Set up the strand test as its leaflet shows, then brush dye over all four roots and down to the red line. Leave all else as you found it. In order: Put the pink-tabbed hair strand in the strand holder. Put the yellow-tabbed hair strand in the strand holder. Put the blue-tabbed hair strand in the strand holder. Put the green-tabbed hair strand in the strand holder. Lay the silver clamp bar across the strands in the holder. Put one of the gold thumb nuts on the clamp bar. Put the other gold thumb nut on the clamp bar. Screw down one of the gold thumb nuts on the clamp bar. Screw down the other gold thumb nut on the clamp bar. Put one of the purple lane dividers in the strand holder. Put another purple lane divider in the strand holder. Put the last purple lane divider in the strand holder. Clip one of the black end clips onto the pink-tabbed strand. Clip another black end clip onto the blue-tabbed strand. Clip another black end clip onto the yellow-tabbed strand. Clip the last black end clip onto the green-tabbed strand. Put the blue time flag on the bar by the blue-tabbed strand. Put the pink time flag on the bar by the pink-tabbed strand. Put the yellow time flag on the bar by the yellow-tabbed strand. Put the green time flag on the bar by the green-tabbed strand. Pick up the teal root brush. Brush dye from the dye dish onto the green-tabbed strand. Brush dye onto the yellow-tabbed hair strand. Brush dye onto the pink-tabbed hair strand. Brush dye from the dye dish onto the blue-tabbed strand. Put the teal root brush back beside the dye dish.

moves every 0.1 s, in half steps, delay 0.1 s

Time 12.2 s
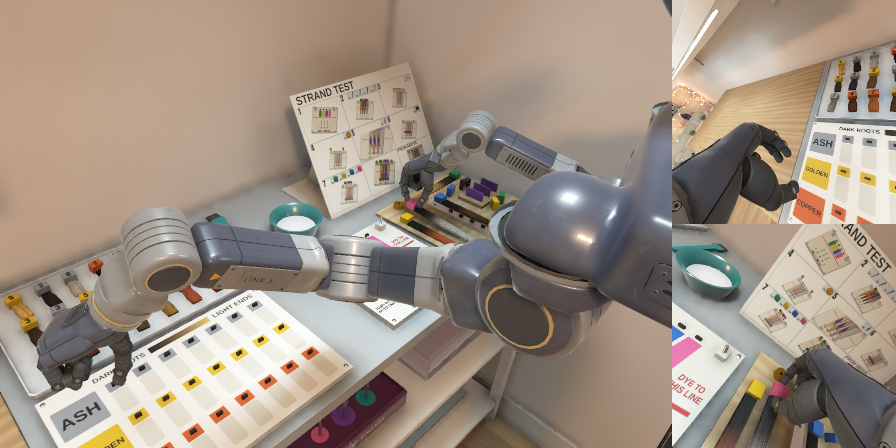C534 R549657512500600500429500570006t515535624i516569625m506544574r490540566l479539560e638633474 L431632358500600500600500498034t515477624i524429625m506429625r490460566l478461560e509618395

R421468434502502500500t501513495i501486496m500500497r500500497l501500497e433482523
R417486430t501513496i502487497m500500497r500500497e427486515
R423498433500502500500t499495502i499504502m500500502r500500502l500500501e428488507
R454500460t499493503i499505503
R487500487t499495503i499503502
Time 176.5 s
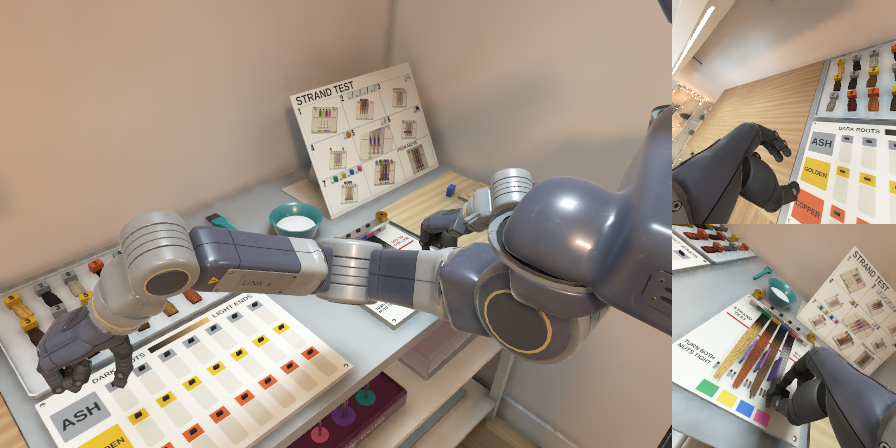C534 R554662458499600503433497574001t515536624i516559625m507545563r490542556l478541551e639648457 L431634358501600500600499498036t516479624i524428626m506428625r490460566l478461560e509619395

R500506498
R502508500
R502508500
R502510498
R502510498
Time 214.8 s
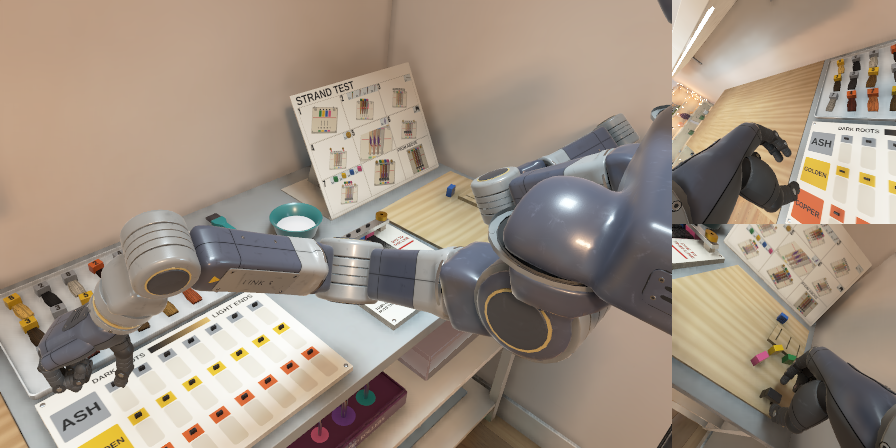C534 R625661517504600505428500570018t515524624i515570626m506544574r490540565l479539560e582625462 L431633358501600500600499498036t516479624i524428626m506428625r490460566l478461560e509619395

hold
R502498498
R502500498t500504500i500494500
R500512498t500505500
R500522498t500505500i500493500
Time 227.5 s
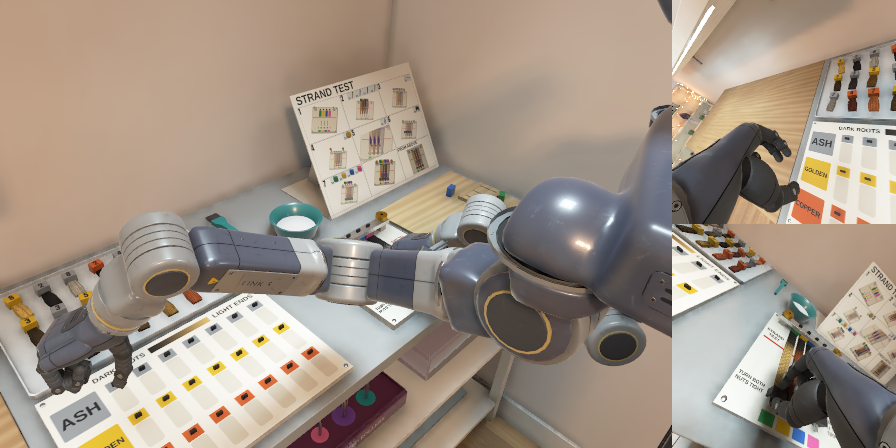C534 R538665442497600502433496575006t515532624i516561625m506544569r491540561l479540555e620659409 L431634358501600500600499498036t516479624i524428626m506428625r490460566l478461560e509619395

R506478508
R511466518m500500502r500500502
R520464541500498500500m500500502r500500502l500500502
R531468569500494498500m500500502e468492491
R540480592498492498500r499500502l500500502e470494499
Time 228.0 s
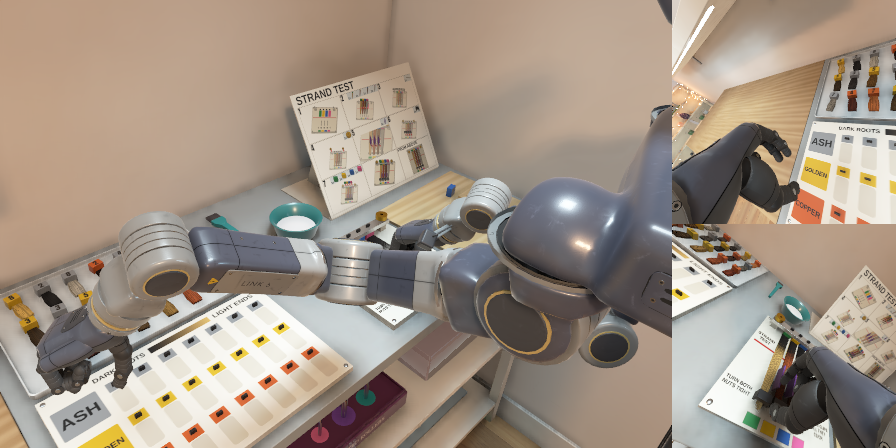C534 R541658450498600502433497574017t515524624i515570625m506544572r491540564l479540557e614657407 L431634358501600500600499498036t516479624i524428626m506428625r490460566l478461560e509619395

R547494606498492500500m500500502e470496511
R549500612500492500500l500499501e461494518
R549500612502492500500r500500501e447488524
R549498610500492500500
R549500610500492498500
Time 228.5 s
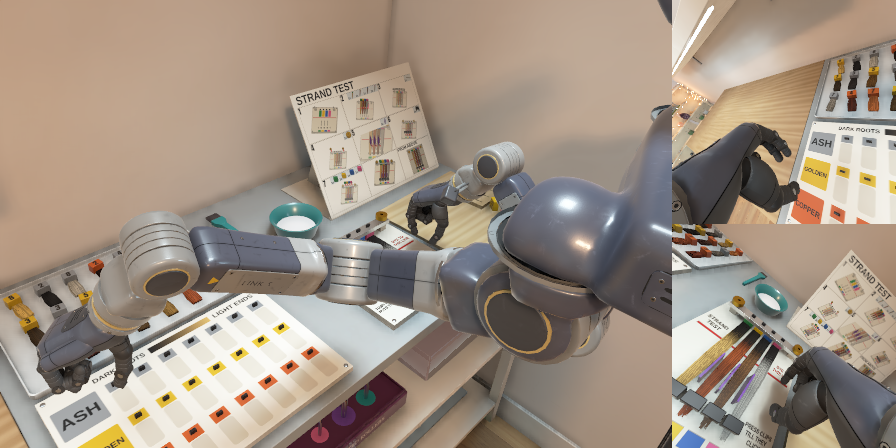C534 R553656479498600501427498568018t515524624i515570625m507544574r490540566l479539559e600654413 L431634358501600500600499498036t516479624i524428626m506428625r490460566l478461560e509619395

R549500612502492498500
R551500612500492500500
R551500612500492500500
R551498610502492500500e464458592
R549498610502492500500
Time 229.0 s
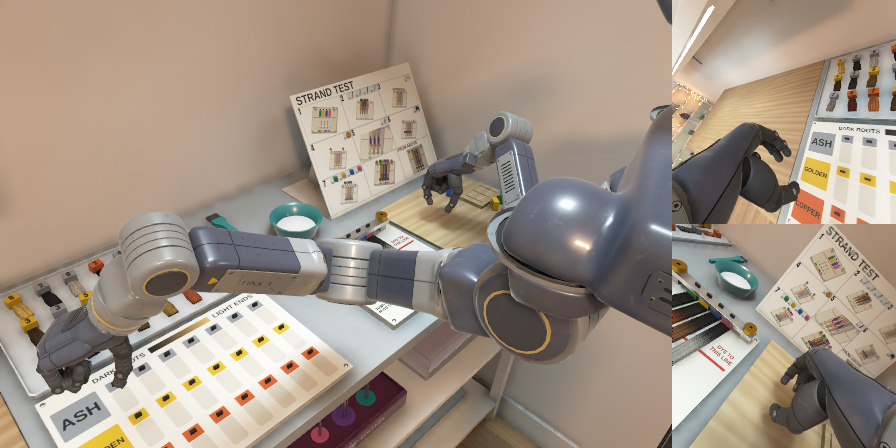C534 R566657511499600500422500562018t515524624i515570625m507544574r490540566l479539559e586645436 L431634358501600500600499498036t516479624i524428626m506428625r490460566l478461560e509619395

R549500610502494498500
R547506602502494498500
R540512588500494500500
R529520563500496500500
R518522537
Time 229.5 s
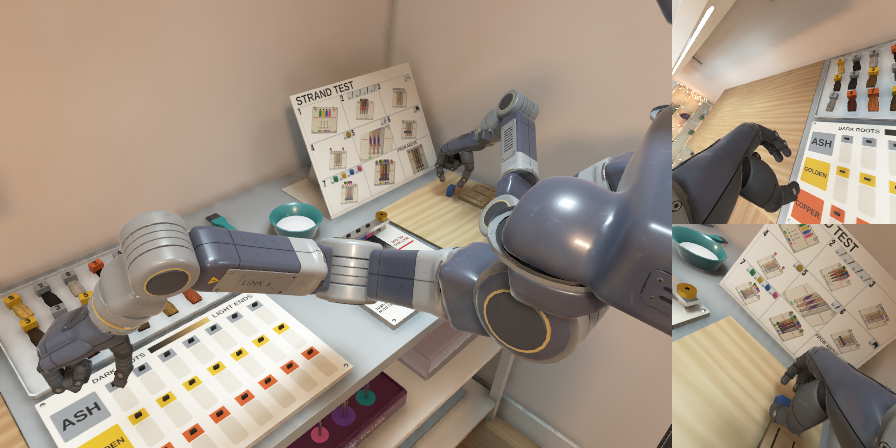C534 R578658539500600499418500557018t515524624i515570625m507544574r490540566l479539559e589635459 L431634358501600500600499498036t516479624i524428626m506428625r490460566l478461560e509619395

R509514516
R502504502502500500500
hold
hold
hold
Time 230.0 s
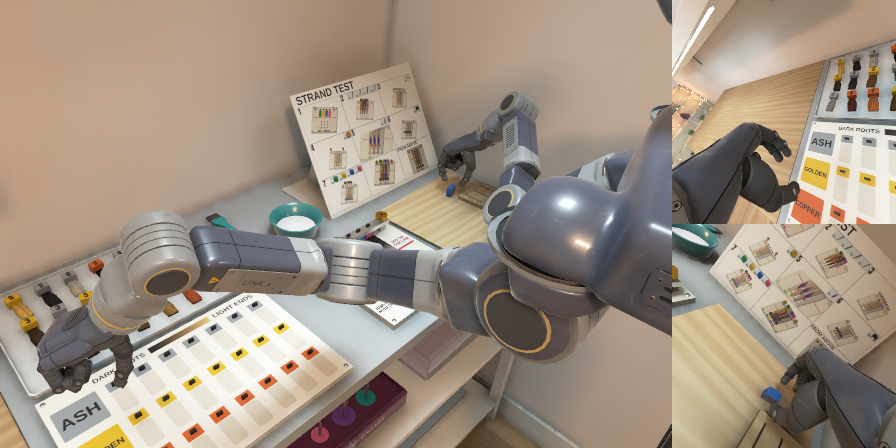C534 R579661542500600500417500556018t515524624i515570625m507544574r490540566l479539559e590635460 L431634358501600500600499498036t516479624i524428626m506428625r490460566l478461560e509619395

hold
R500508498500498500500t500504500i500496500
R498518498
R500520498500498500500t500504500i500496500
R500516498t500504500i500496500e498500496
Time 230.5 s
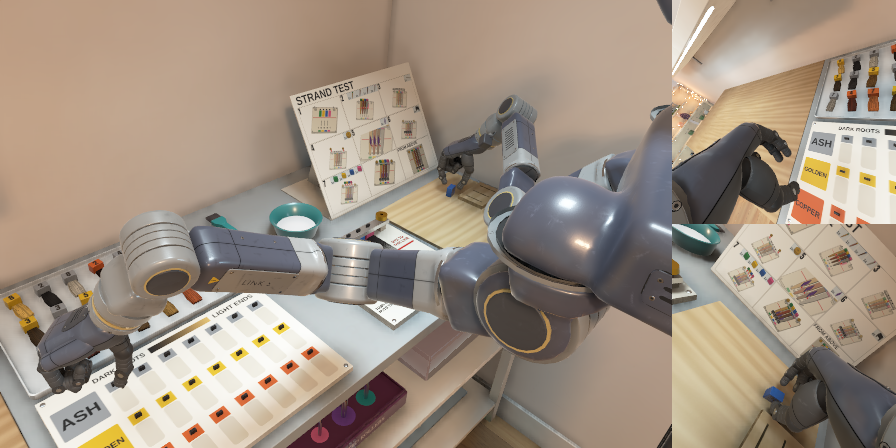C534 R579664542500600500417500555012t515528624i515567625m507544574r490540566l479539559e590636459 L431634358501600500600499498036t516479624i524428626m506428625r490460566l478461560e509619395

R502510500i500496500
R500506498t500503500i500496500
R502502498t500503500i501496500
Rt500503500i501496500
Rt500503500i501496500
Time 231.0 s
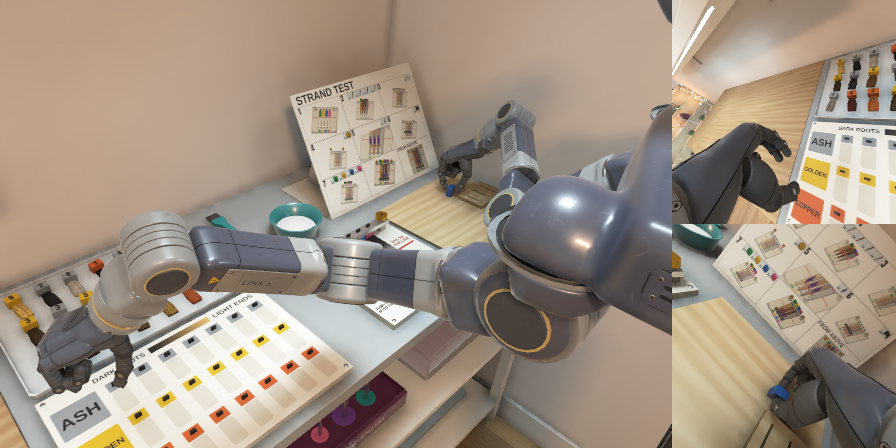C534 R579666542500600500416500555005t515532624i516561625m507544574r490540566l479539559e590636459 L431634358501600500600499498036t516479624i524428626m506428625r490460566l478461560e509619395

Rt500504500i500496500
Rt500501500i500499500
Rt500506498i500494498m500499499r500500499l500500499
Rt501510496i502490496m500500497r500500497l501500497
R500496498t501512496i502488496
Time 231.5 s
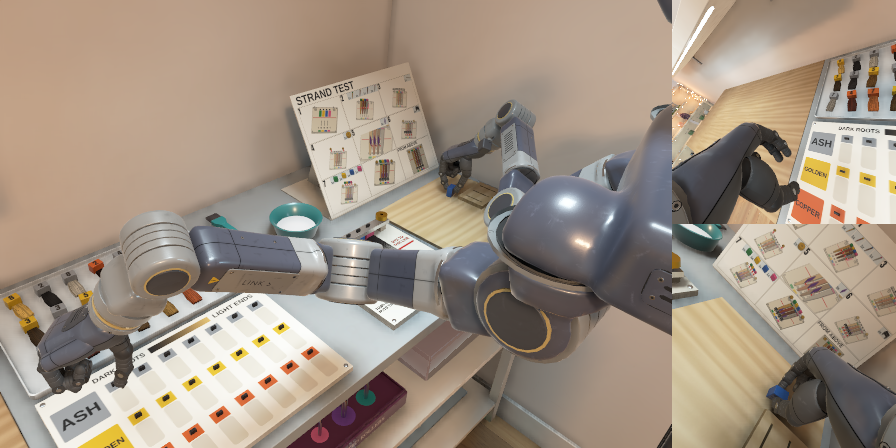C534 R579666542500600500416500555002t515534624i516559625m507544573r490540565l479539558e590636459 L431634358501600500600499498036t516479624i524428626m506428625r490460566l478461560e509619395

R491480488t501512496i502488496m500500497r500500497
R477460477502502500500m500500497r500500497l501501498
R454440458502506498500m500500497l501501498
R435428437500508498500m500500497r500500497l500500498
R421442426498508500500m500500497r500500497l500500498e459500446
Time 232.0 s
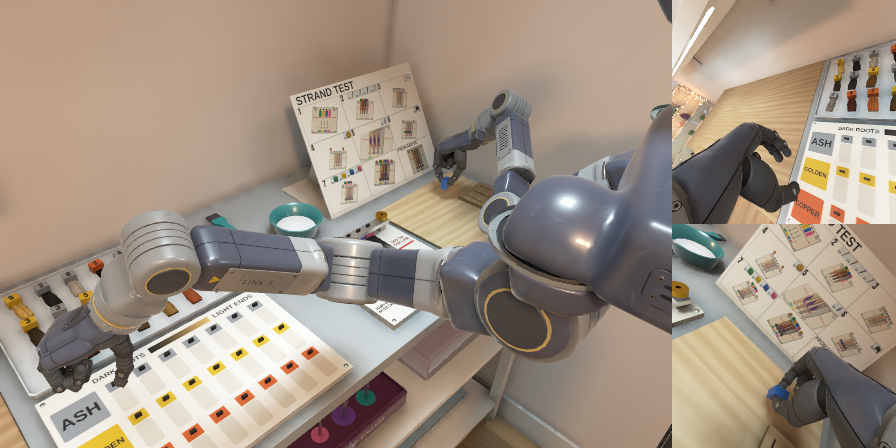C534 R569654533501600501419500558002t515534624i516558625m507544568r490540561l479540555e584636452 L431633358501600500600499498036t516479624i524428626m506428625r490460566l478461560e509619395

R414468420498508500500e465508434
R412486418500508500500m500500497r500501497l500501498e477516427
R414496420500510500500e485518427
R414500420500510502500m500500497l500501498e491514430
R412500418498508502500
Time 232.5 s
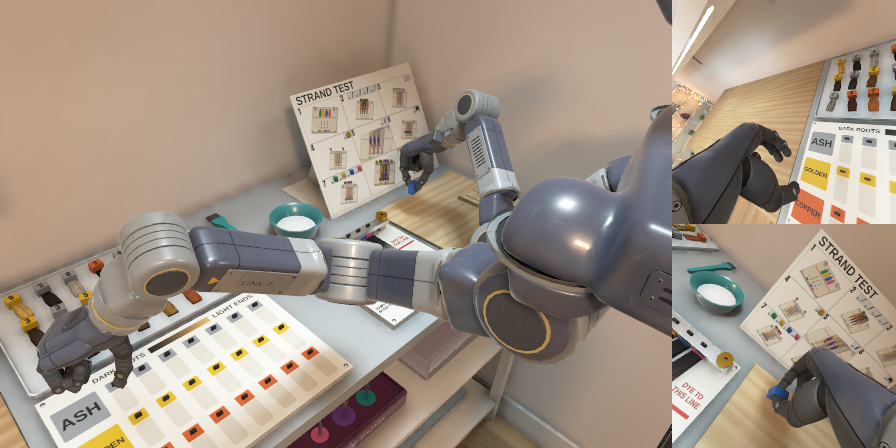C534 R544650510500600501424500565002t515534624i516558625m507544564r490541557l478541552e578640432 L431634358501600500600499498036t516479624i524428626m506428625r490460566l478461560e509619395

R412500418498508500500m500501498r500501499l500501499
R414502420500508500500
R421508426500508500500
R431516435500508500500r499502499
R452522452500506502500e501502468
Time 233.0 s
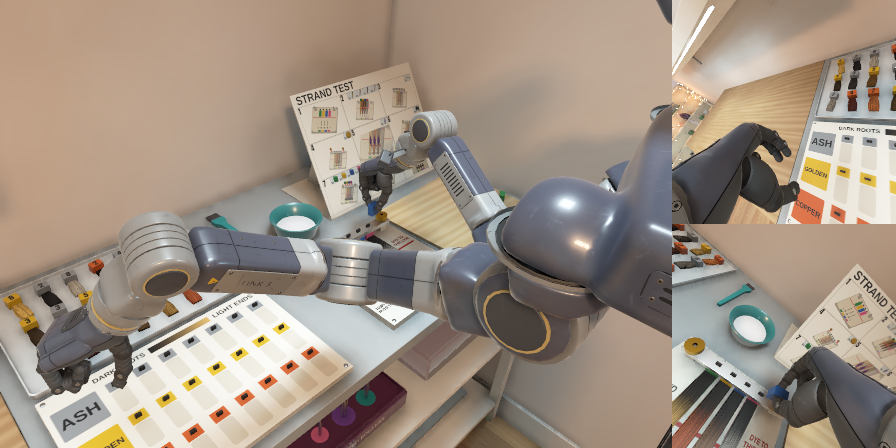C534 R521652489501600500430500571002t515534624i516558625m507545563r490542556l478542551e578641419 L431634358501600500600499498036t516479624i524428626m506428625r490460566l478461560e509619395

R473524471
R489514488
R498504498500500500500
hold
hold
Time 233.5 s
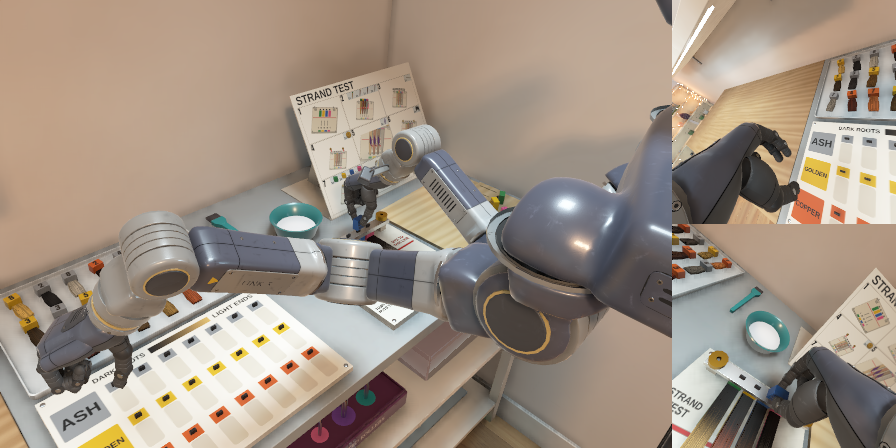C534 R517655485500600500430500572002t515534624i516558625m507545563r490543556l478542551e579642416 L431634358501600500600499498036t516479624i524428626m506428625r490460566l478461560e509619396

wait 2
R504500502500504504500
R506502502502506506500
R504504500502504504500
R502508500500502502500
R502510500
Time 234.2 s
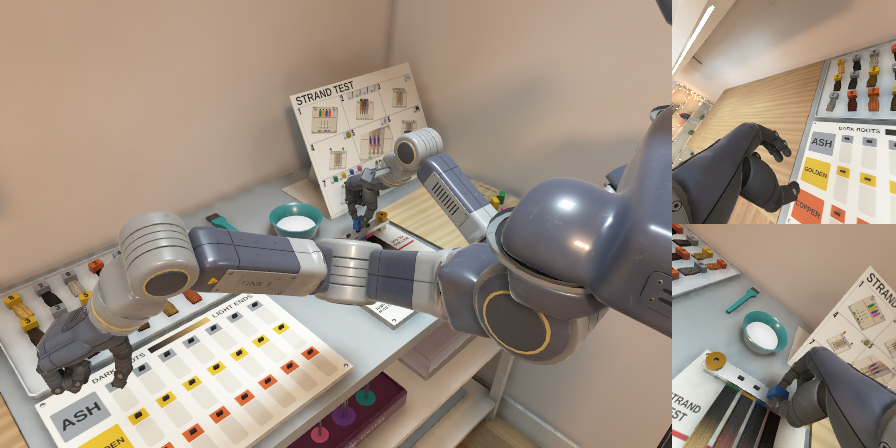C534 R517656486497600501433497574002t515534624i516558625m507545563r490543556l478542551e581643415 L431634358501600500600499498036t516479624i524428626m506428625r490460566l478461560e508619395

R504510500
hold
hold
hold
R502500500t501506498i501494498
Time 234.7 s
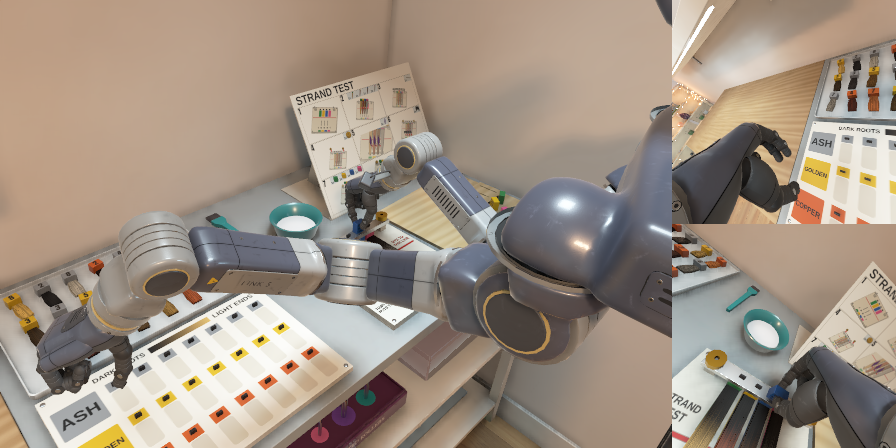C534 R517658486497600501433497574002t515534624i516558625m507545563r490543556l478542551e581644415 L431634358501600500600499498036t516479624i524428626m506428625r490460566l478461560e508619395

R502502500t500499500i500499500
Rt500498500i500502500
Rt500498500i500503500
R502496500t500497500i500504500
R504490500t500492500i499509500m500500502r500499502l500499501
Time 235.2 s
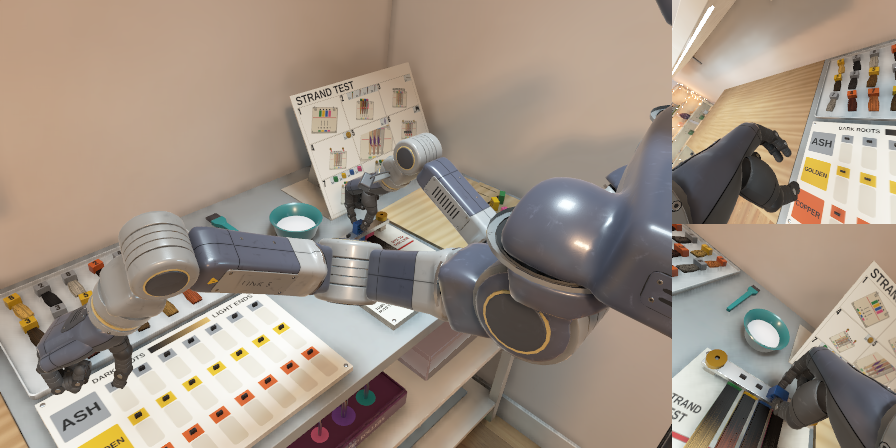C534 R517658486497600501433498574007t515531624i516562625m507545563r490543556l478542551e581644415 L431634358501600500600499498036t516479624i524428626m506428625r490460566l478461560e508619395

R512476503500506500500t500493500m500497504r501497503l501497503
R524464507500514500500m500499505r500498506l500499504
R545464512500526500500m500500506r500499504l500499503
R561472517500536500500m499500506l500501504
R573486523500544500500t500499501m500500502r500500502l501499504
